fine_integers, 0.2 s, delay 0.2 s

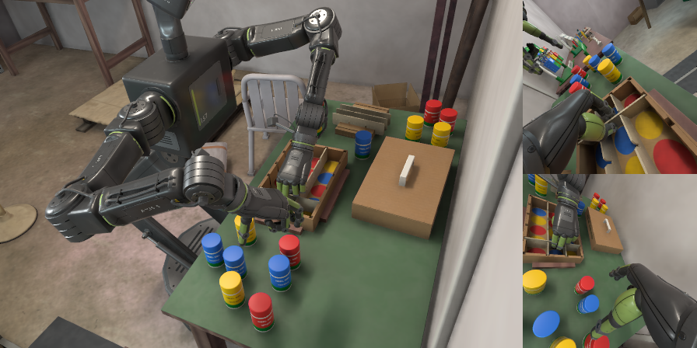R 451 -361 182, 0 0 -100, 65 76 0, 96, tips 15 -12 123, 24 105 124, 6 106 125, -10 40 67, -22 39 60. L 386 -125 37, 1 -9 -100, 4 100 -9, 0, tips 15 -41 125, 23 -54 125, 7 -53 125, -10 -43 56, -22 -42 51. Base. Camera 750 -857 821, -39 65 -65, 89 44 -10
45115,-36148,18160,10831,29484,3,9600,1507,-1228,12299,2370,10538,12434,607,10630,12534,-1018,3979,6657,-2162,3885,6017,38584,-12504,3659,625,31291,-1389,0,1537,-4054,12457,2336,-5430,12513,734,-5326,12497,-978,-4278,5559,-2181,-4207,5117,0,0,0

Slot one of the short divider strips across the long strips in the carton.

45148,-36136,18156,10829,29486,-17,9600,1492,-1200,12307,2312,10562,12425,593,10631,12533,-1038,3994,6700,-2137,3885,6002,38592,-12430,3332,620,31317,-1337,1362,1519,-3237,12391,2354,-6319,12477,751,-6190,12469,-978,-4128,5959,-2131,-4057,5417,-5,2,1
